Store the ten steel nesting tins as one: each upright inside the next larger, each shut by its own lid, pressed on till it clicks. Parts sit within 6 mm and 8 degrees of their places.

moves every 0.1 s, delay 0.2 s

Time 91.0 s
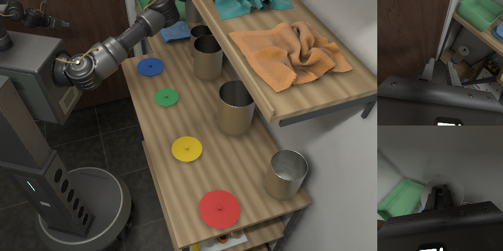C551 R507727642556548568577500437013e475681532 L329772648545561566582500443029e241706584

R513506466500520500500
R511505466500518499500
R509504469500516499500
R507503476500512500500
R505502483500508500500
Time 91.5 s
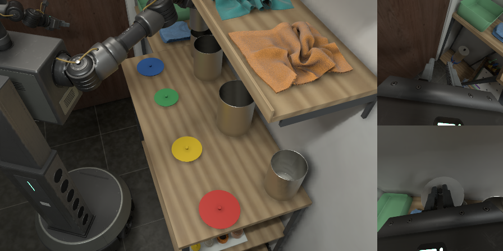C551 R514730627575547547553500415013e473682534 L330772648545561566582500443029e241706584

hold
R500499496
hold
R499498499
hold
hold
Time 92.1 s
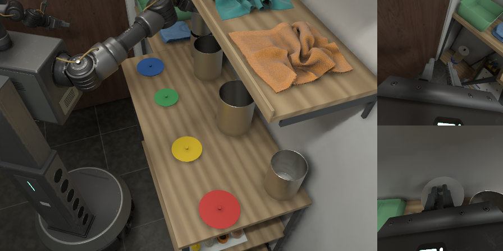C551 R515731621579548539545500411013e473683534 L329772648545561566582500443029e241706584

hold
R498498499
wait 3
R500504500
R500510500
R500518500
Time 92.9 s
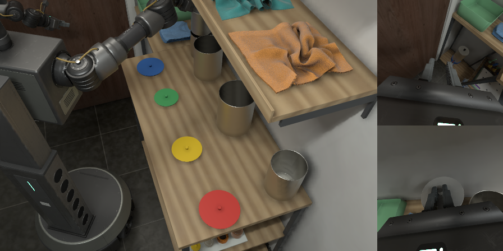C551 R515731621579548539545500411013e473683534 L329772648545561566582500443029e241706584

R500523500
R500538499
R500549499e498524506
R499558499
R499556500
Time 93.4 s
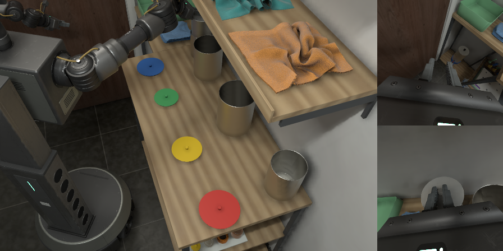C551 R516744621579548539545500411013e473689535 L329772648545561566582500443029e241706584

R499548499
R499535499
R499519499
R499509499500500500510
R499502499500500500505
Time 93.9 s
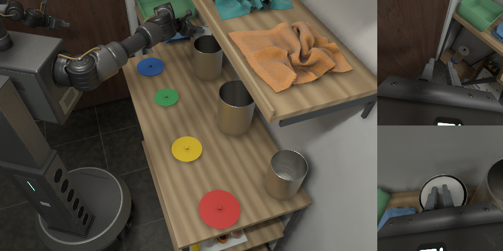C551 R516768622579547540545500411013e470703538 L330773648545561566582500443029e241706584

hold
hold
hold
R501501500
R500498500
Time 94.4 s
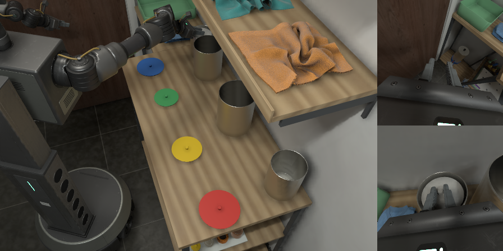C551 R515769621579547540545500411018e470704538 L329772648545561566582500443029e241706584

R500487500
R498475501500500500511
R493472508499498501500
R485476516499494502500
R473476524498489503500
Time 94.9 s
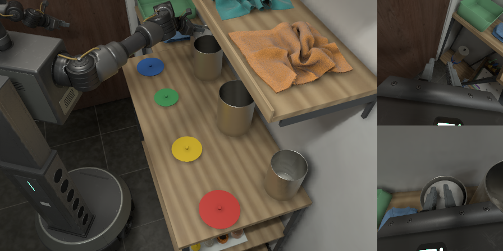C551 R515764622579548540545500411019e471702538 L329772648545561566582500443029e241706584

R466472525499484502500
R466468514500481500500
R473467496502480498500
R482469473503481497500e540472452
R488475457504481496500e546477438
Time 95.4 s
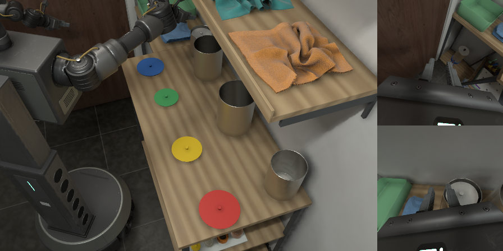C551 R502750631567550555564499423029e472692537 L329773648545561566582500443029e241706584

R488487447504482497500e545486431
R483498444504482498500e542501429
R477510445502483499500e535515430
R473518448500483500500e529525436
R470525452499483501500
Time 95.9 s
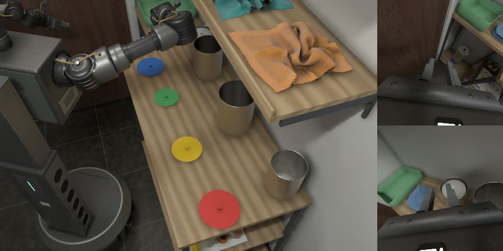C551 R494743609549543576584500446029e492684509 L329772647545561566582500443029e241706584

R468530455498484501500
R467534457497485501500
R467536459497485501500
R468538461497486502500
R470541460496488502500e502527471
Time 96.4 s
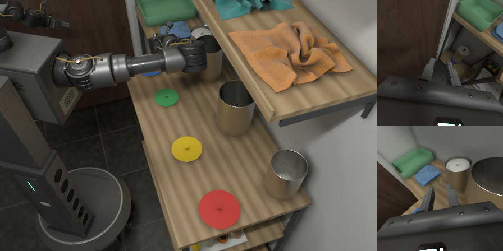C551 R479756587527546584595499470029e501695484 L329772647545561566582500443029e241706584

R473541459496490501500
R477541457497491500500
R483539456499494500500
R489538453
R498534450501500500500e497520477
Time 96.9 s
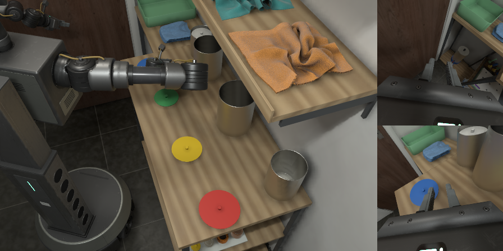C551 R465775567511551585599500487029e502707470 L329772648545561566582500443029e241706584

R506529448502502500500e496518474
R512523452503504500500
R512517461503505499500
R511511473503504499500
R508509482502503499500
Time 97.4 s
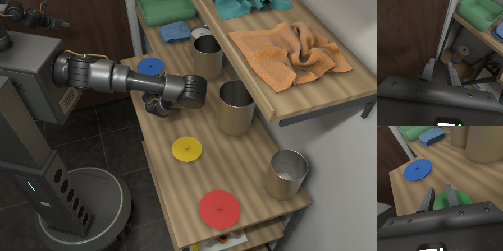C551 R466789544513549586599500485029e501716460 L329772647545561566582500443029e241706584

R504509490
R501510496
R500509500
R500506500
R500503500
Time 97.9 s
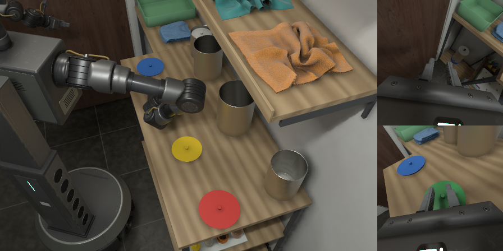C551 R469794537516547587598500482029e500720459 L329772647545561566582500443029e241706584

hold
hold
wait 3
R500500501
hold
hold
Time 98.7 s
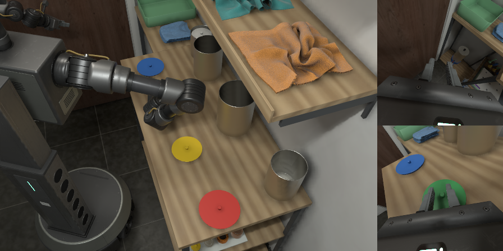C551 R469795537516547587598500482029e500721459 L329772648545561566582500443029e241706584

hold
R500506500
R500511499
R500512500
R500509500
R500505500
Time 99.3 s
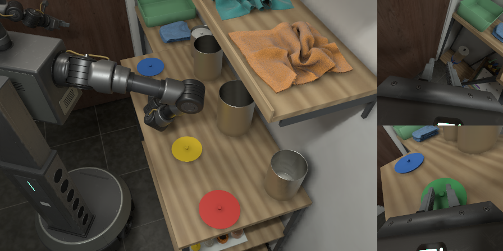C551 R469798537516547587598500482029e499723461 L329772648545561566582500443029e241706584

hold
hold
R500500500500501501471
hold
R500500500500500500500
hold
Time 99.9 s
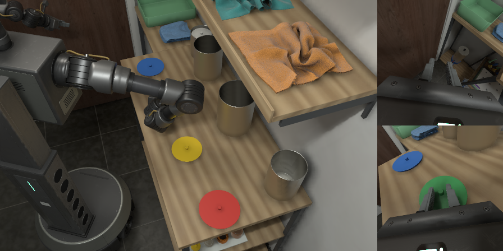C551 R469799538516547587598500481029e499724461 L329772648545561566582500443029e241706584

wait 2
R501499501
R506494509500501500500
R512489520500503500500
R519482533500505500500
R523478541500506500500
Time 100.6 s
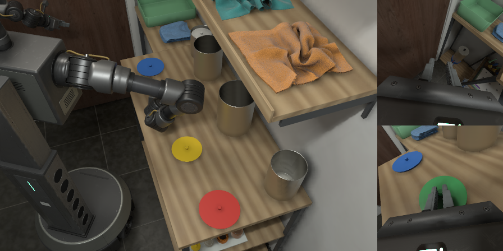C551 R470799539517547587598500481013e499724461 L329772648545561566582500443029e241706584

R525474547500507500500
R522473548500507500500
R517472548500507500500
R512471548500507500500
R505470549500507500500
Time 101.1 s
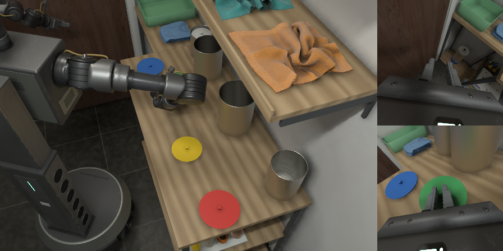C551 R480789558525547585596500471013e501717465 L329772648545561566582500443029e241706584

R498471549499507500500
R488472549499507500500
R482473548500506500500
R483472546500505500500
R491470543500505500500e489487547
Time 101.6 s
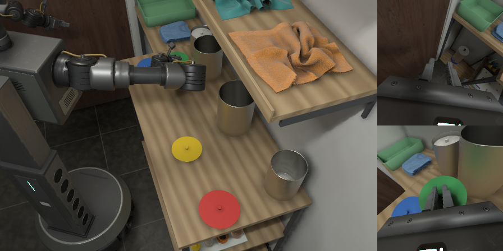C551 R482775582535547581592500460013e501714480 L329772648545561566582500443029e241706584

R511469537499509500500
R530472532499514500500
R540477529499518501500
R540483528500520501500
R537489528500520500500
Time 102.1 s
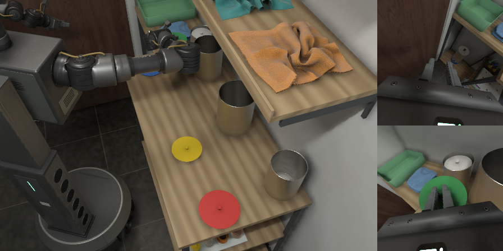C551 R483760602546547576586500448013e496709501 L329772648545561566582500443029e241705584

R534494528499520500500
R532499527499521500500
R530505525499520500500
R526511520500518499500
R521513513500515499500
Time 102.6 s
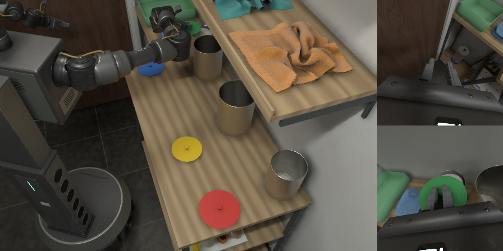C551 R500755617567548557564501423013e486710520 L329772648545561566582500443029e241705584

R515513507500511499500
R510511503500507500500
R505509501
R502507500
R500505499
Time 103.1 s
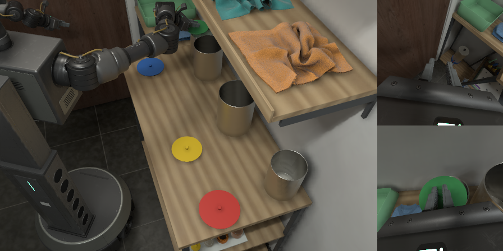C551 R510759623579547540545500411013e475713532 L329772648545561566582500443029e241705584

R500504499
R500502500
hold
hold
hold
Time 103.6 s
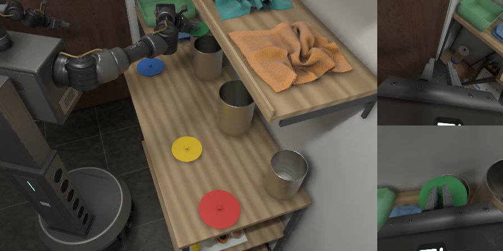C551 R510762623579547539544500410013e474714533 L329772648545561566582500443029e241705584

R505500498
R510500497
R514501496
R512501496
R508502497499500499500
R504502498
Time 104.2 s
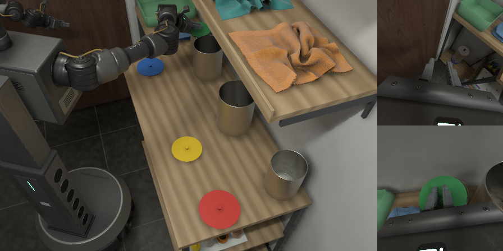C551 R513762622579547539544501410013e475713532 L329772648545561566582500443029e241705584

R501504500500500500500
R501507500
R501514500499500502500
R500519499498500503500
R500521500498500504500
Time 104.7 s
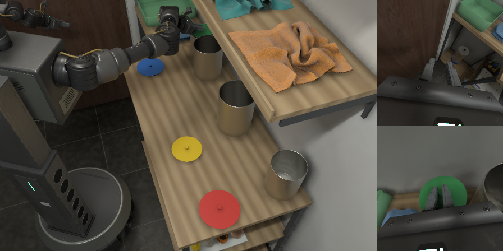C551 R516764622579547539544500410013e476714531 L329772648545561566582500443029e241705584

R500522500
hold
hold
R501522500
hold
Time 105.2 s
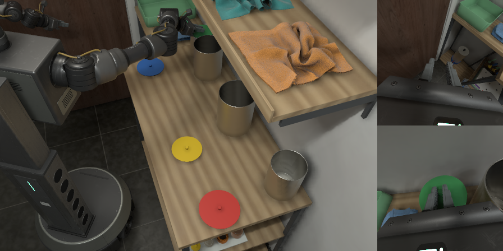C551 R516766622579547539543502410013e475715532 L329772647545560566582500443029e241706584

hold
R495506501497498501500
R487493502498496500500
R474486503499492500500
R462479503500488499500
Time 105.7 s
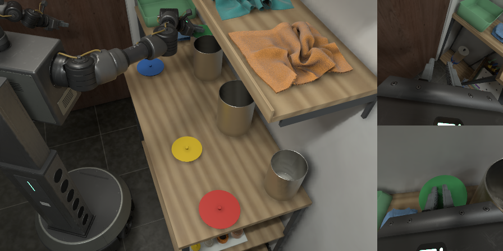C551 R515766621579547539544501410013e475715531 L329772647545560566582500443029e241706584

R448475500501484498500
R439475497501482499500
R437479493501480500500e510493488
R438483489501480500500e510494489
R440485482501479499500
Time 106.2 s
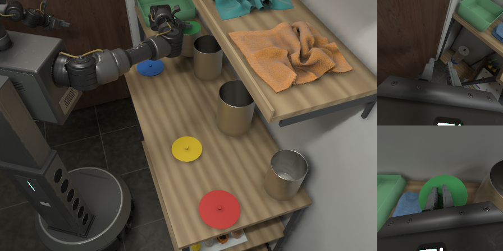C551 R496759622569548554562499421013e480713527 L329772648545561566582500443029e241705584

R441484474501479499500
R445484467501480499500
R449484461501480499500
R454485457501480500500
R460485454501480500500
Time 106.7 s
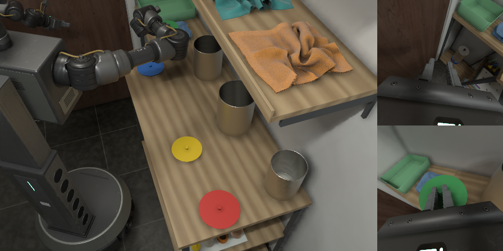C551 R468753612547548574585500447013e485711520 L329772648545561566582500443029e241705584

R467486454501482500500e518491471
R473487457501483499500e517492468
R479489464501486499500e514495469
R484491471501489499500
R490492480501493500500
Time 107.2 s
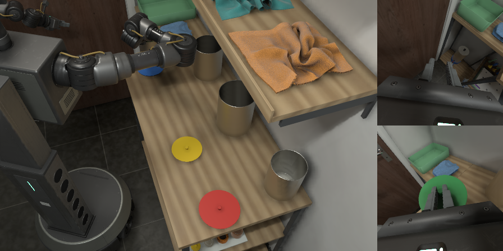C551 R449747591521548585597500476013e493709507 L330772648545561566582500443029e241706584

R493494486501495500500
hold
hold
hold
hold
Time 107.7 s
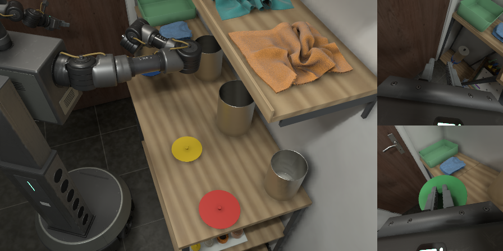C551 R445745582511548587599500488013e497708498 L329772648545561566582500443029e241706584

B500500497
B500500489
B500500476
R501498498 L501499499 B500500462
R502499497 L503499499 B500500450
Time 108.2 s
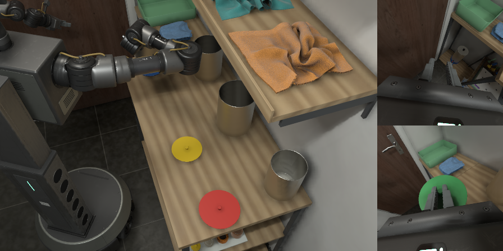C551 R447745580513547587599500486013e497708497 L333773648546561565581500442029e242706585

B500500440
B500500432
R500497498 L500500499 B500500425
B500500422
B500500419
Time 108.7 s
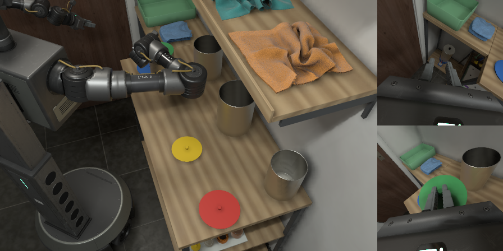C551 R468745555530547583594500466013e500709466 L371772646558561554568500426029e267706601

L500499499 B500500420
B500500423
B500500428
B500500435
B500500444
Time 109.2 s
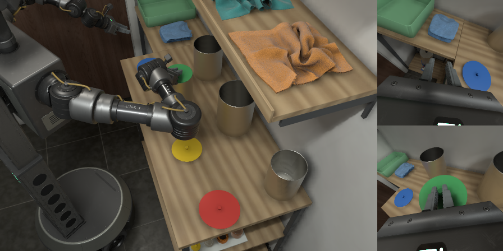C551 R488745516552547571581500441013e494708421 L420773630571561535544500410029e308706616

R499498501 L498499501 B500500455
B500500467
R498498502 B500500479
L497500501
R498498502 L497500502
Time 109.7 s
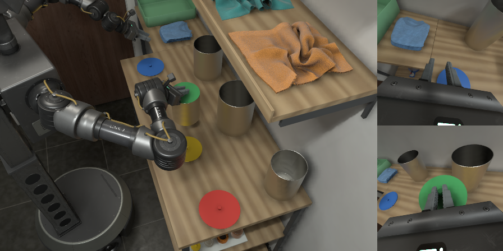C551 R495745490563547561570500428013e483708393 L447772614576561523529500404029e337706620

hold
hold
hold
R502492497
R504484495501501500500
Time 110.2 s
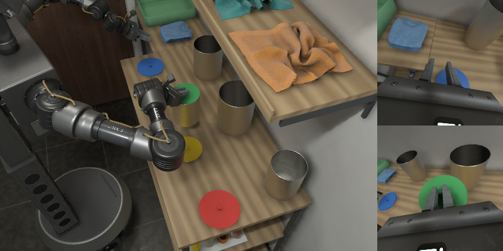C551 R495745490564547561569500428013e482708392 L447772614576561522528500404029e338706620

R508471492501502500500
R511463490501503500500e500461495
R517452486500504500500e494453489
R522446482500504500500e490453481
R526446478501505500500e486464476
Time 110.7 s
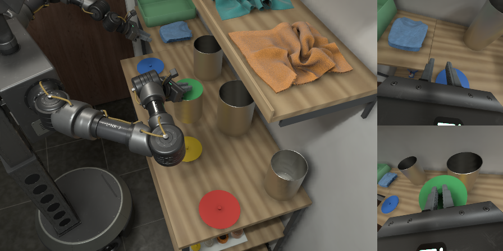C551 R498734487565548560567501426013e482700391 L447772614576561522528500404029e338706620

R531450473501506499500e484478473
R537456470501507499500
R542465466500508499500
R545478463501509499500
R548487460501510499500
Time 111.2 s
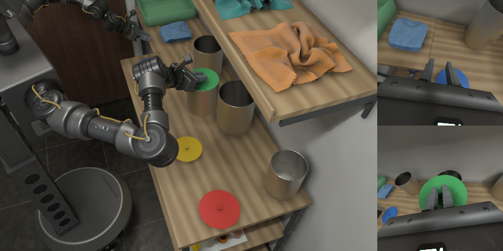C551 R514711475569549553560502420013e476685380 L447772614576561522528500404029e338706620

R549497459501510499500
R549503459500509499500
R549506460500509499500
R549507460500510499500
R548508460501510499500
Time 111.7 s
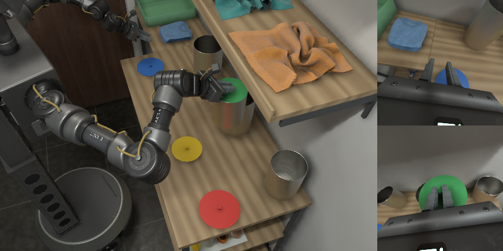C551 R538709455577548542547501412013e471689369 L447772614576561522528500404029e338706620

R548509460500510500500
R548508460500510500500
R548508461500509499500
R548509461501510499500
R547510462500510499500e505500509
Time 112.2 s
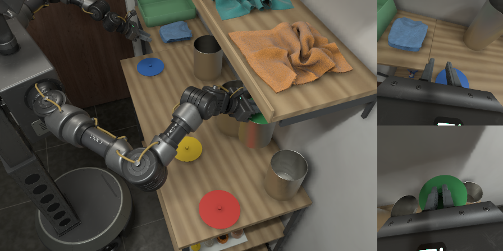C551 R562713436583548529532501405013e469693367 L447772614576561522528500404029e338706620

R542510465500509499500
R537509470500507499500
R529509476500506499500
R522509482500505499500
R514506489
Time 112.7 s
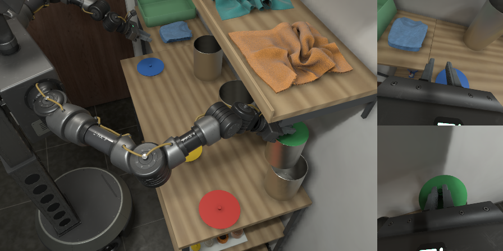C551 R584719418586548517519502402013e472694371 L447772614576561522528500404029e338706620

R509504494500502500500
R503502498
R500501500
R498500501
R498499501
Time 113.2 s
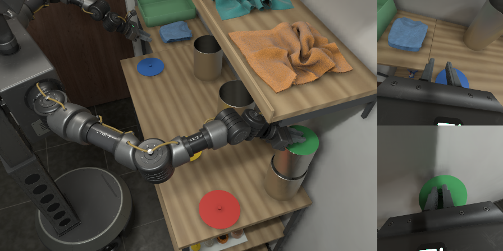C551 R590723414587548513514501401013e474695374 L447772614576561522528500404029e338706620

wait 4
R499497500
R499498500
R499501500
R499506501
R498513500
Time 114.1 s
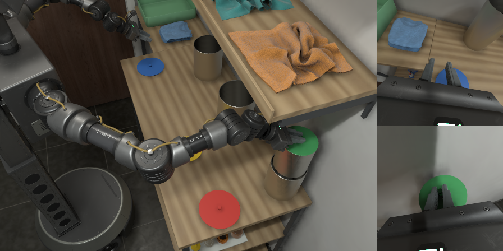C551 R590724414587548513514501401013e474695374 L447772614576561522528500404029e338706620

R498524500499500500500
R498537500
R499546500
R499549500
R499548500
